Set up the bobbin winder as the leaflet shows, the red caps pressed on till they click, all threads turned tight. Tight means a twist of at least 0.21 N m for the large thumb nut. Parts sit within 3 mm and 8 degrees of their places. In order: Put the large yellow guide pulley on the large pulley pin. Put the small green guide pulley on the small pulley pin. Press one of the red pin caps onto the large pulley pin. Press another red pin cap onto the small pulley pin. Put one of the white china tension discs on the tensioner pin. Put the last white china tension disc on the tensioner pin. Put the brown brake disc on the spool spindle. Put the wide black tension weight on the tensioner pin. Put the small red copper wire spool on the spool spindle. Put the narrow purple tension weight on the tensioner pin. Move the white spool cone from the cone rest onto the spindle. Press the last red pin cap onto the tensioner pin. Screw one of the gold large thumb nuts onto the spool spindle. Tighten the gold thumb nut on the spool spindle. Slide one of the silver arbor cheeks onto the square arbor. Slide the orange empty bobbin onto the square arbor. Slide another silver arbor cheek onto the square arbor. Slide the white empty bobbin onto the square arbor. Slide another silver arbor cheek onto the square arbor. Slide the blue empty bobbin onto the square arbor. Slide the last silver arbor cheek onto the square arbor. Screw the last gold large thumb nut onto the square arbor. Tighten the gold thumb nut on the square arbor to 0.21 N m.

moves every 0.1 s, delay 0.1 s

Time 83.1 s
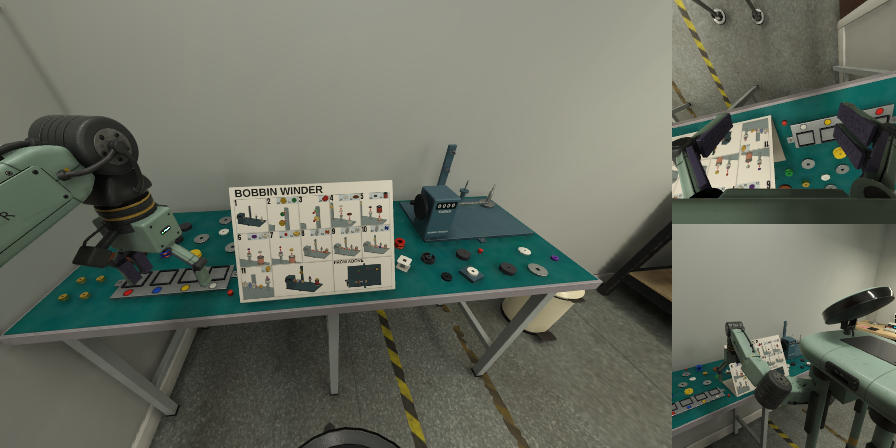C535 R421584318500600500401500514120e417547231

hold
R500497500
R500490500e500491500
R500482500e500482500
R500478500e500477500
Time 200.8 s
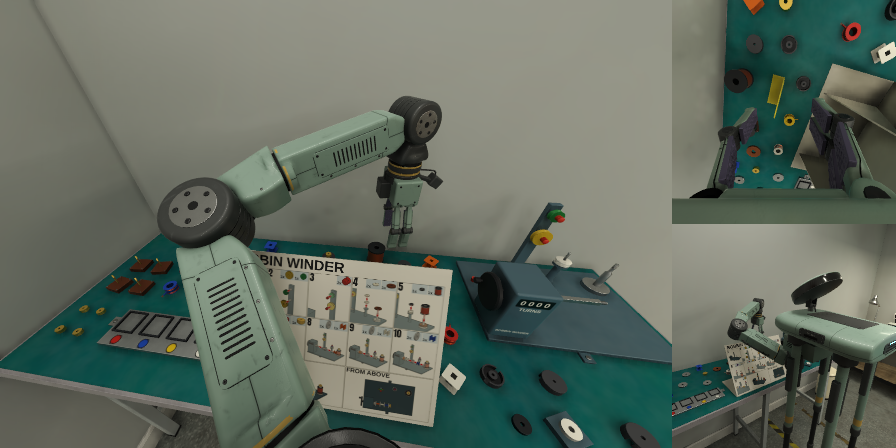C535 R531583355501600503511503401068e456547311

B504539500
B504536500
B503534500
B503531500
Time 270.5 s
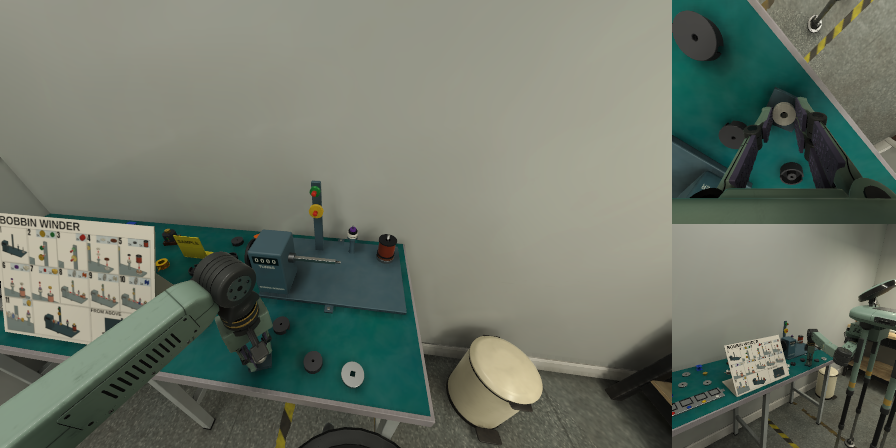C535 R454633307501600500421500438028e410579228

R500479500
R502465502
R505457505
R516457515
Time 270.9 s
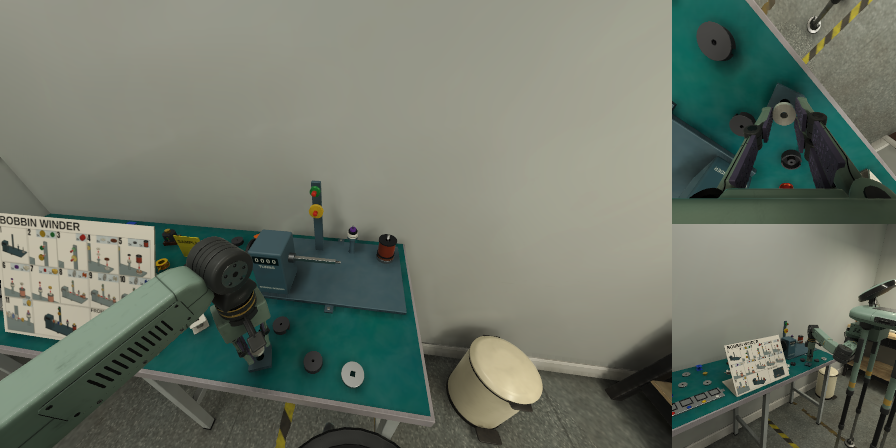C535 R454620308500600500421501438028e410572230

R527465524
R536475531
R539481535
R542484537
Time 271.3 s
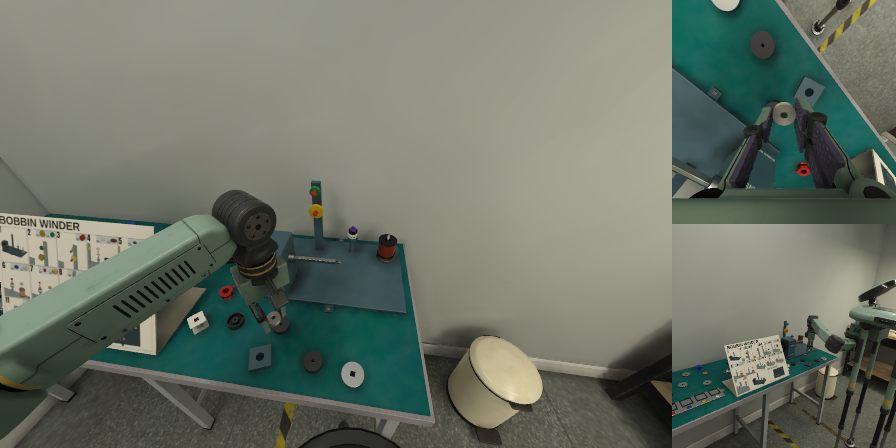C535 R466609318500600500421500438028e411564244

R541485537500501500500
R540486535
R541486536e523480551
R542487537e526481548
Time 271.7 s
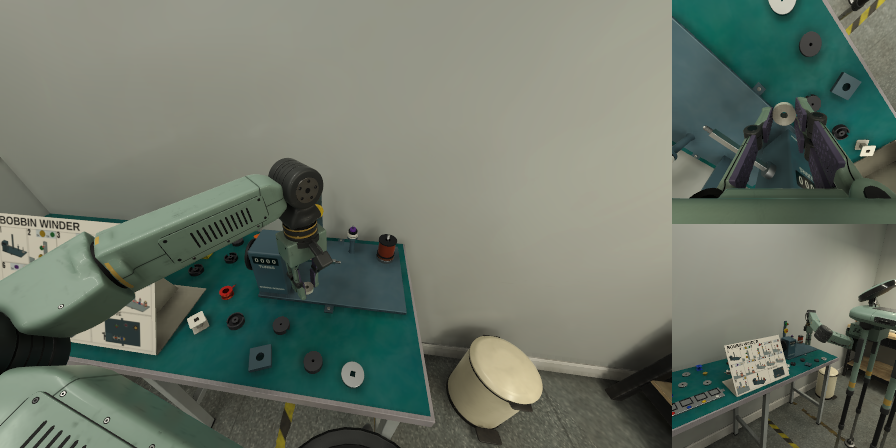C535 R482602333500600499421499439028e417555268

R542488537
R541490537
R541490538
R540492538
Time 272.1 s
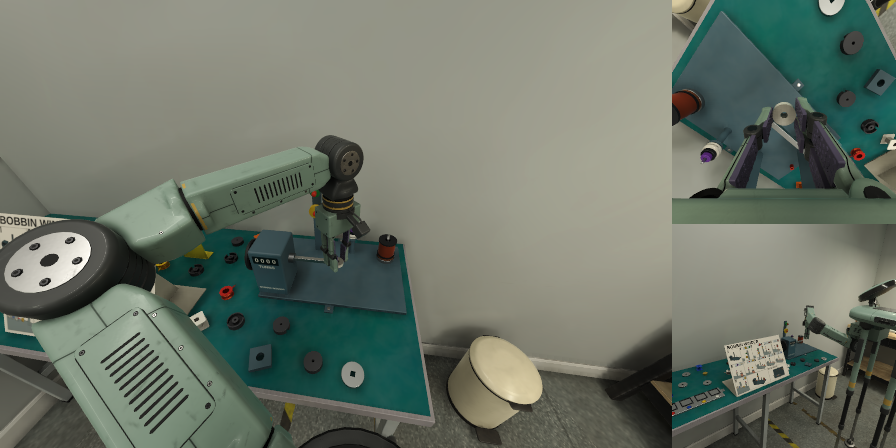C535 R502597350500600499421499439028e433548293

R540492539
R540494540
R540495540
R539496541
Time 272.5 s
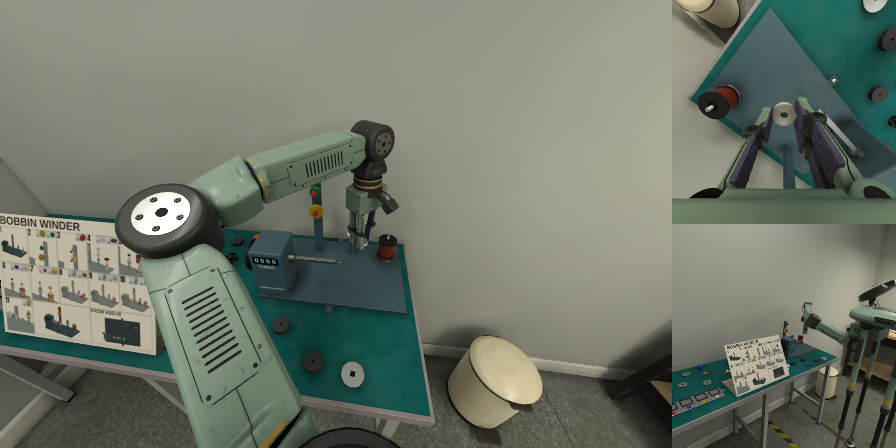C535 R519594366500600498421499439028e450546310

R538497541
R537499540501501500500
R533499536
R525500528
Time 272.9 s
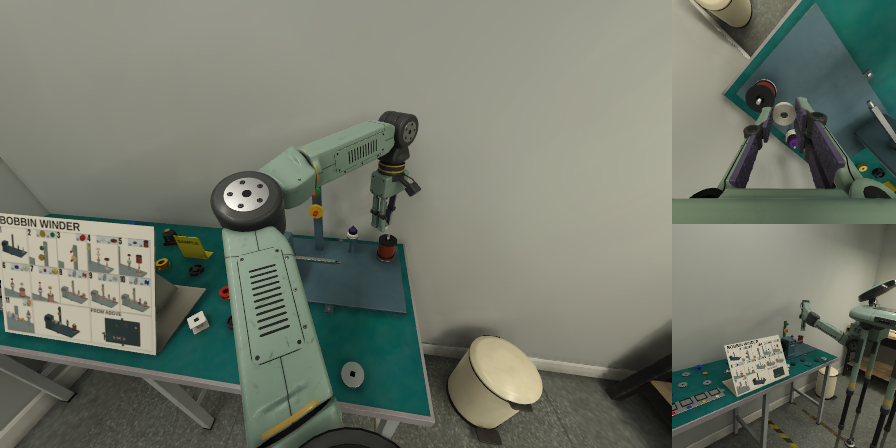C535 R534593382500600498420499439028e471548321

R516500518
R506500510
R501500504
hold
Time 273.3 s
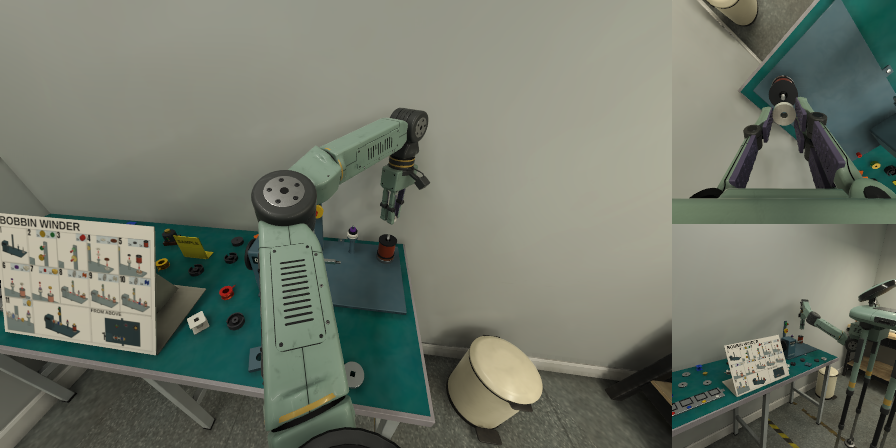C535 R539593387500600499420499439028e477549324

hold
R500508500501500500500
R501517500
R500524500
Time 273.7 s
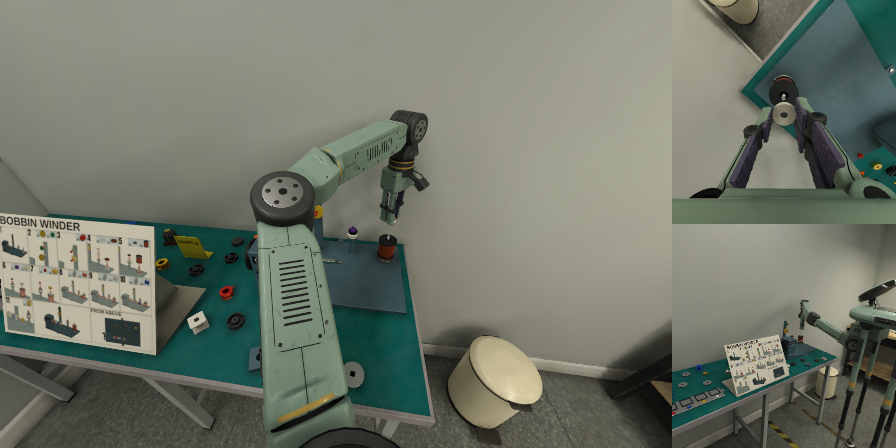C535 R539596387500600500420500440028e476551324

R500525500
R500520500
R500514499
R500509500
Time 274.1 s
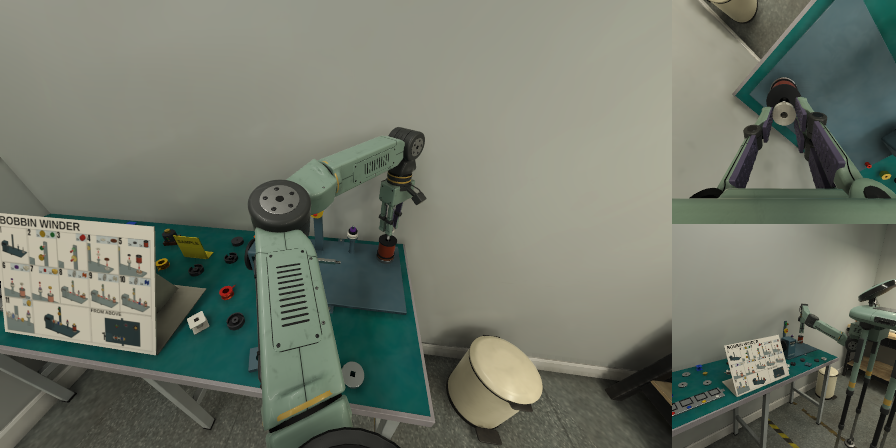C535 R539604387500600500420500439028e474554325

R500508500
R500508500
R500508500
R500508500
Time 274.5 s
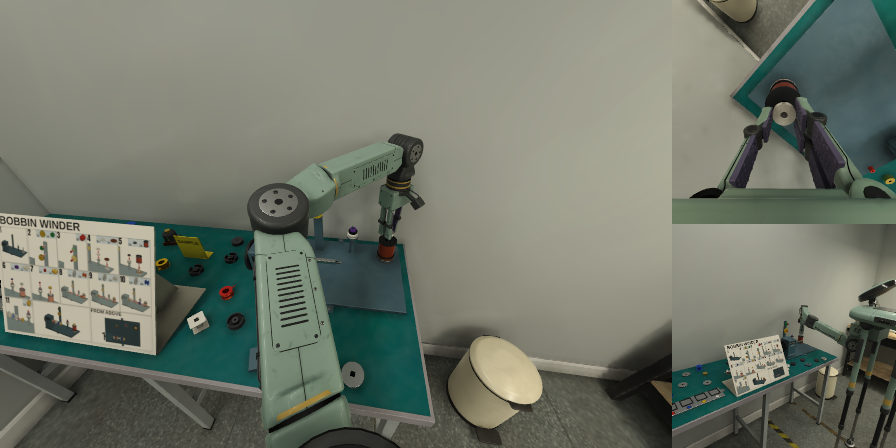C535 R539608387500600500420500440028e473556325

R500508500
R500508500
R500508500
R500508500
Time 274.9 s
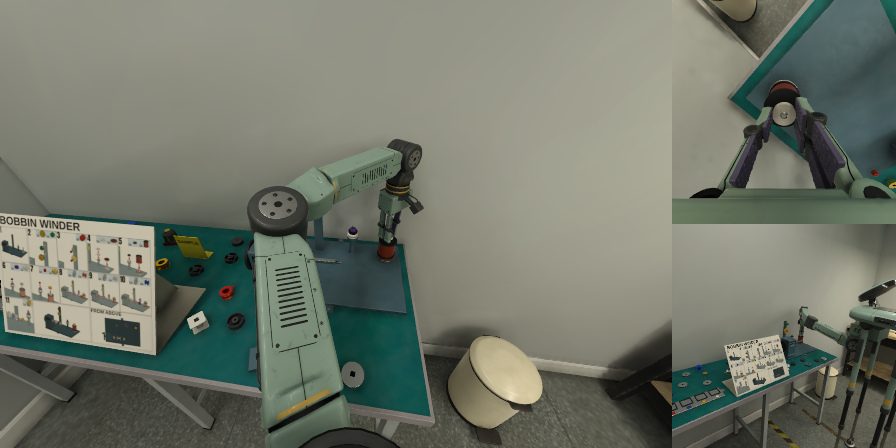C535 R539611387500600500420500439028e473557326

R500507500
R500504500
hold
hold
R500502500500500500513
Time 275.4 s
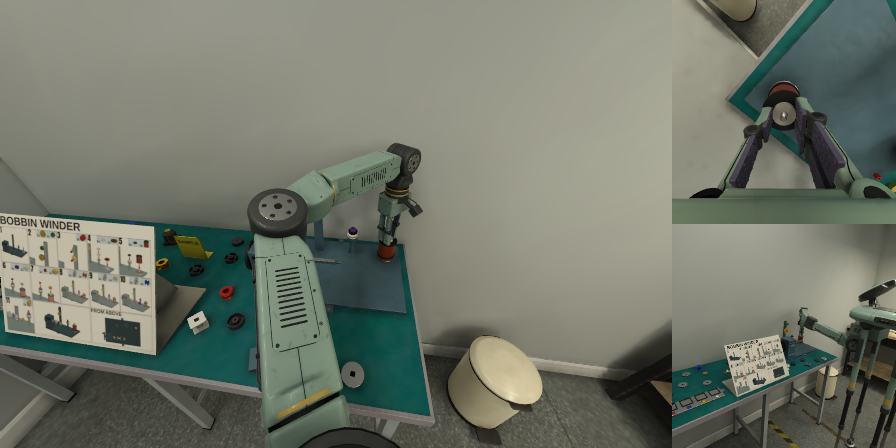C535 R539613387500600500420500439028e473558326

hold
hold
hold
hold
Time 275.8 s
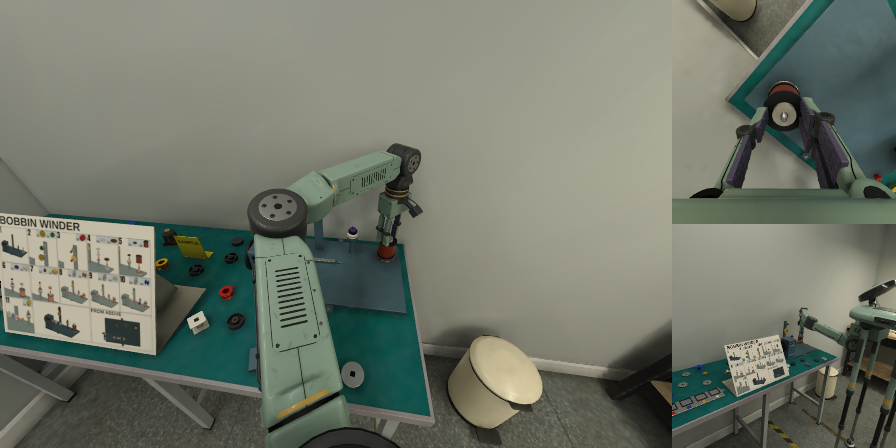C535 R539613387500600500420500439041e473558326

hold
R500495500
R500487500
R498475500500498500485
R494467498500494500500
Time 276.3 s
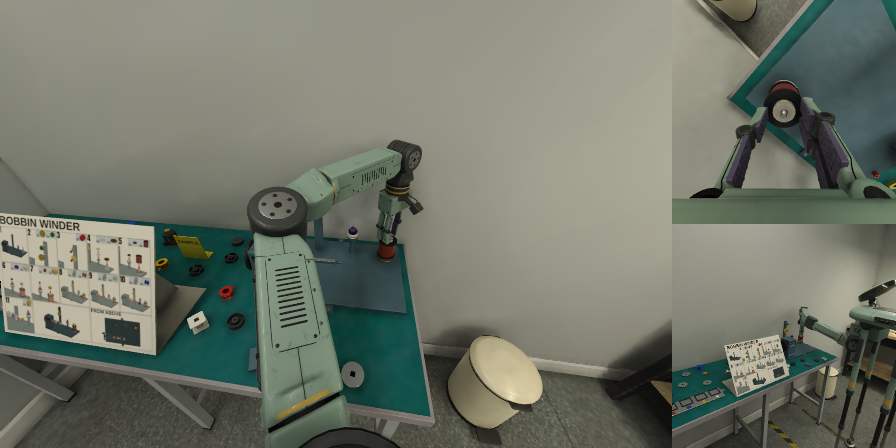C535 R539610387500600500421500439041e473557325

R490468497500488500500
R485477496500484500500
R483486496500481500500e489486490
R482489495500480500500
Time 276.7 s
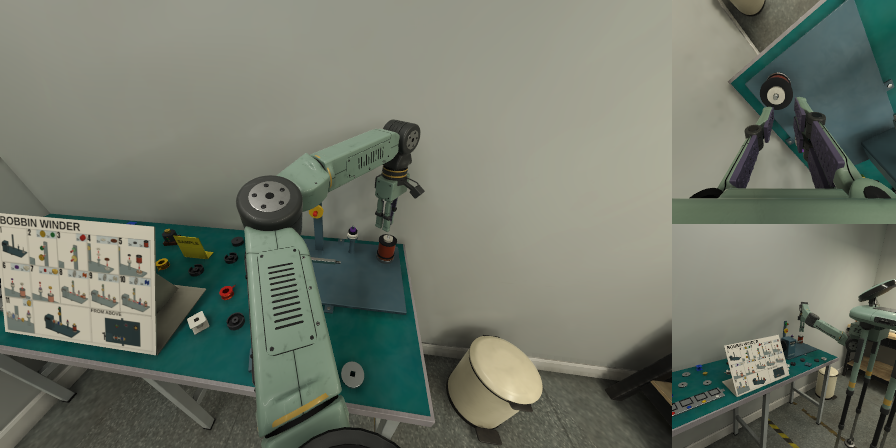C535 R533598386500600501436500424026e470550322

R482490495500480500500
R482490495500481500500
R482491495500481500500
R484491496500482500500e488501495
